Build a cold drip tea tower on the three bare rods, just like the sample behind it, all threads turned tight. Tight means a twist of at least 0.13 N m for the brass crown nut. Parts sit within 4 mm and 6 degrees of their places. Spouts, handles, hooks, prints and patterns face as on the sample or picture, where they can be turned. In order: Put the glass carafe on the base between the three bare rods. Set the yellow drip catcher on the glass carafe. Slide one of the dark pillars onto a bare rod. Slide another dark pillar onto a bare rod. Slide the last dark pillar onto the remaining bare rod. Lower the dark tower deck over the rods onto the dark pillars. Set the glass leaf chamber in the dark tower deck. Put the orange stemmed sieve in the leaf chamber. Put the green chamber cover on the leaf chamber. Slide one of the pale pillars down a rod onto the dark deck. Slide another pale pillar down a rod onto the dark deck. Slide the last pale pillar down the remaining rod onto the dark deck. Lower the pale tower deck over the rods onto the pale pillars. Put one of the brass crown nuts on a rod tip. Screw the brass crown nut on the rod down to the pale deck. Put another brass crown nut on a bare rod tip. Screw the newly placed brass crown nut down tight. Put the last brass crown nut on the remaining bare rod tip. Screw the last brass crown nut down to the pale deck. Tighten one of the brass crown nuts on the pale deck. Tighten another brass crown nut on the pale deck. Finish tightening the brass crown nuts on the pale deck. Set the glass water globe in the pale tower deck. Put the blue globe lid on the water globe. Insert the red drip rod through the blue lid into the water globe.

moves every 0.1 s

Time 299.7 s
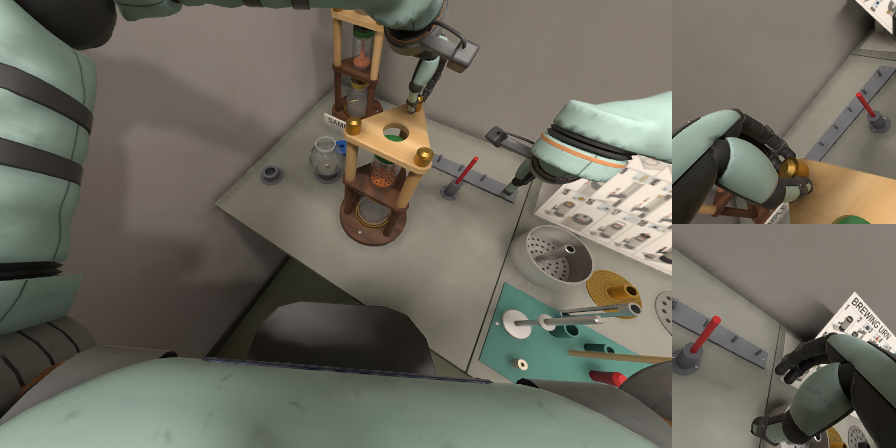C565 R581586313500600500580500560045t512511604i520568605m506568605e614504263 L530559337500600500436500423019t516477605i516443606m501446605e440514310 E504555

Lt499506500i500495500m500494500
Lt498510499i501491499m502491500
Lt497508500i503493500
Lt498504500i503497500m503496501
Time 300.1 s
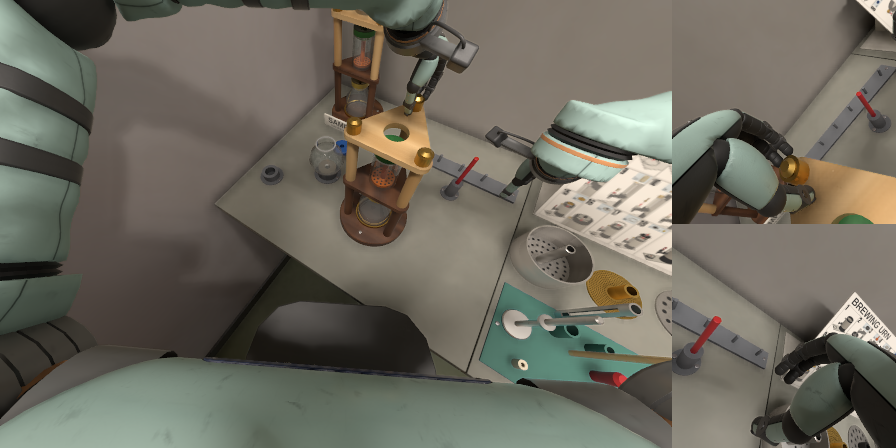C565 R581586313500600500580500560045t512511604i520568605m506568605e615504262 L530559337500600500436500423036t514485604i518436605m502438605e440514310 E504555

L499497498t498500500i502501500m503498500
L499491498i501502500
L499485499
L499483499m501500500
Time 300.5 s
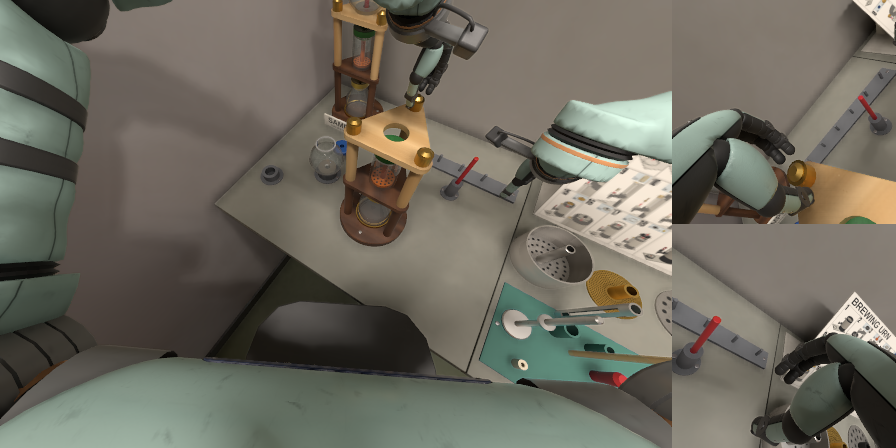C565 R581586313500600500580500560045t512511604i520568605m506568605e615504262 L530555337500600500436500423035t513485604i519437606m505437605e440512309 E504555

L499484499
L499489499
hold
hold
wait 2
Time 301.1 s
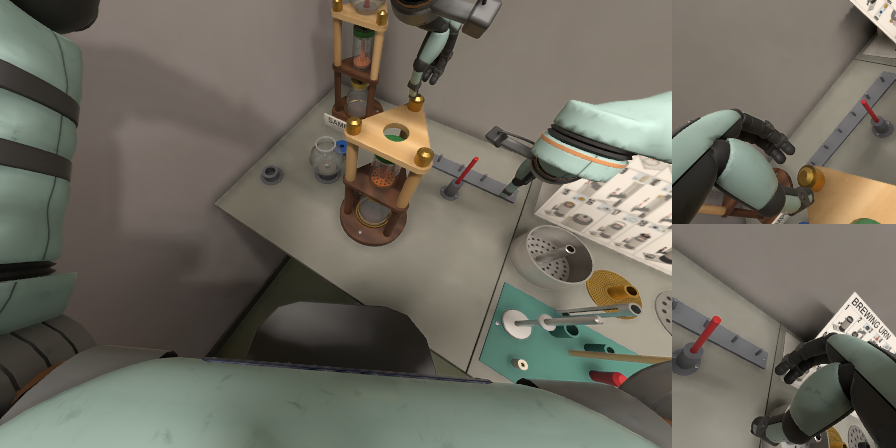C565 R581586313500600500580500560045t512511604i520568605m506568605e615504263 L530552337500600500436500423035t513485604i520437606m506437605e441510308 E504555

R499491499 L499494493500501500500
R499482500 L498490485500503500500
R499471500 L495491473500504500500
R500462501 L491494463500505500500
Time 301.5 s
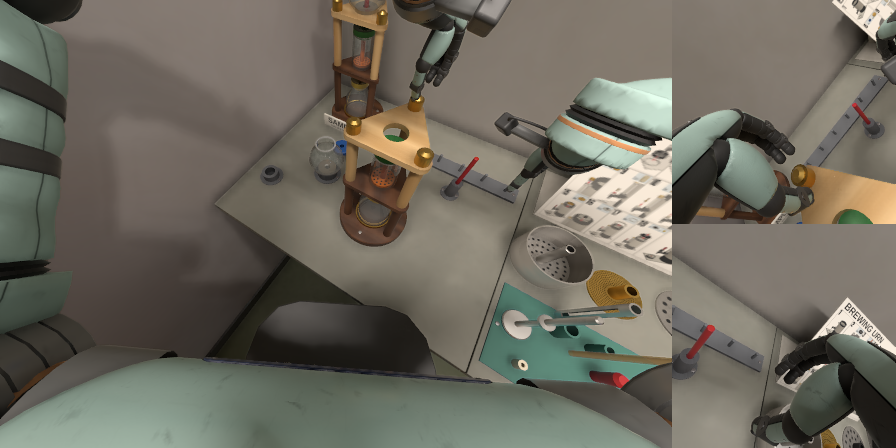C565 R581579314500600500580500560045t512511604i520568605m506568605e615502258 L529549330500600500433500426035t513485604i520437606m506437605e439508307 E504555

R500456502e504495484 L489495458500505500500
R499454501e503496486 L490494456500505500500
R499456498e501496488 L497494461499505500500
R499461496e501498491 L504495470499504501500e505489494
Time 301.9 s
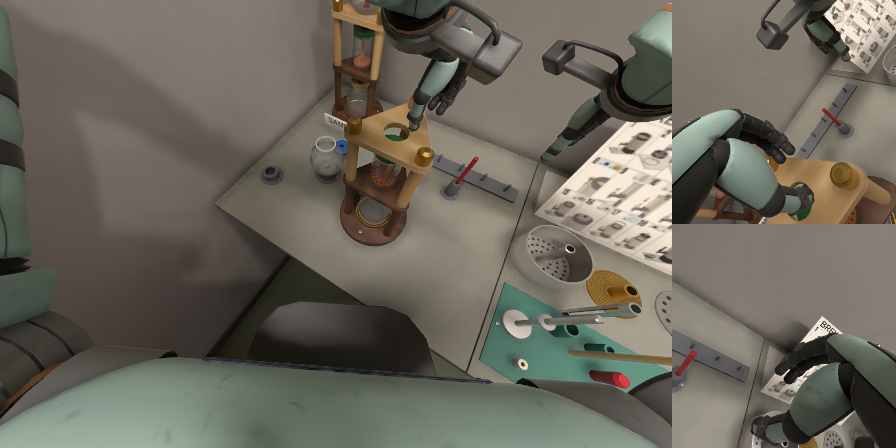C565 R581562315500600501580500560045t512511604i520568605m506568605e617500251 L526548314500600501428501431035t513485604i520437606m506437605e435503305 E504555

R499471496 L505503481499503501500
R499481497 L503511491
R498490499 L500517497
L498519499
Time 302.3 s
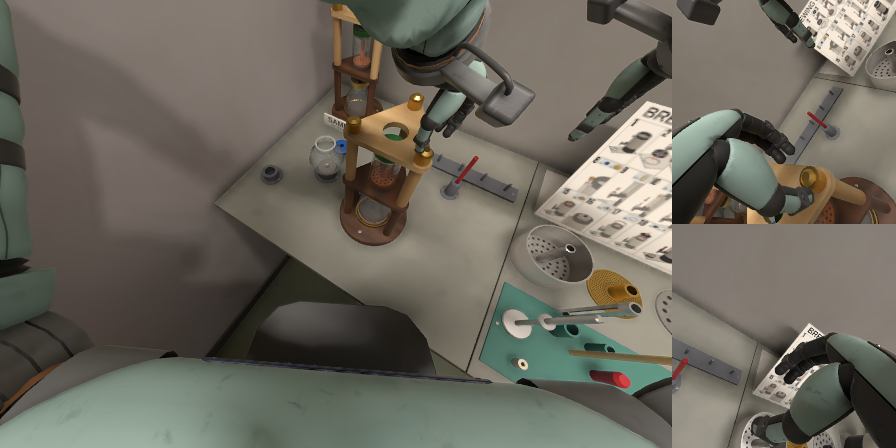C565 R581551313500600500580500560045t512511604i520568605m506568605e617499249 L528552308500600500426500433035t513485604i520437606m506437605e437502305 E504555

L498517499
L499514498
L499508498
hold
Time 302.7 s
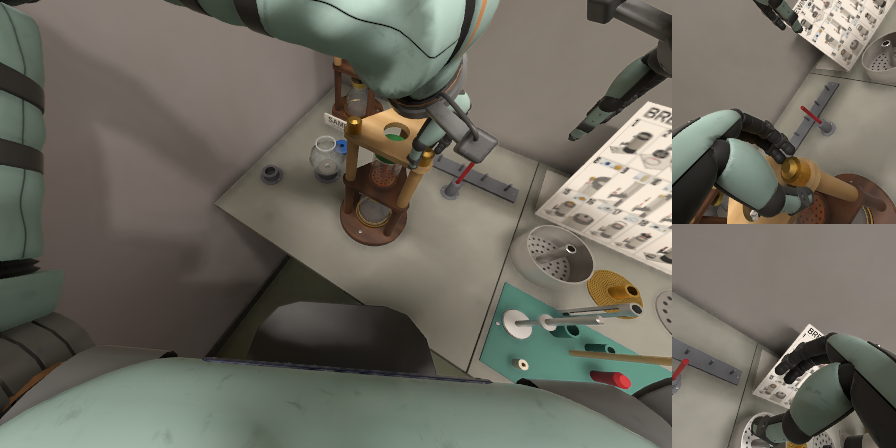C565 R581551313500600500580500560045t512511604i520568605m506568605e617499249 L528558307500600500426500433035t513485604i520437606m506437605e438505306 E504555

L499499499
hold
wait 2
Lt500495500i500506500m500504500
L499499499
